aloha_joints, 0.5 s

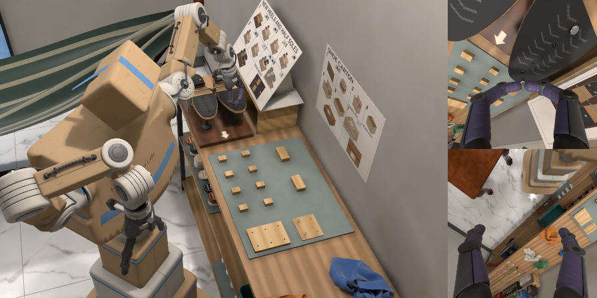R joints 160 30 -118 115 -78 58 76, 279 -238 500, 0 0 -100, 0 100 0, 126, tips 0 -74 146, 0 74 147. L joints 46 123 -117 91 -4 27 -13, 34 695 170, 31 2 -95, -6 100 0, 4, tips 0 11 130, 0 -9 131. Torso joints 593. Base. Camera 818 -795 1619, -35 61 -72, 86 51 1
[0.797, 2.150, -2.035, 1.590, -0.073, 0.465, -0.225, 0.03, 0.000, 0.011, 0.130, 0.000, -0.009, 0.131, 2.798, 0.516, -2.052, 2.003, -1.357, 1.012, 1.331, 1.00, 0.000, -0.074, 0.146, 0.000, 0.074, 0.147, 0.593, 0.000, 0.000, 0.000]

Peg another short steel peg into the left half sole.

[0.820, 2.142, -2.077, 1.576, -0.055, 0.465, -0.234, 0.00, 0.000, 0.008, 0.128, 0.000, -0.005, 0.129, 2.798, 0.516, -2.052, 2.003, -1.357, 1.012, 1.331, 1.00, 0.000, -0.074, 0.146, 0.000, 0.074, 0.147, 0.593, 0.000, 0.000, 0.000]
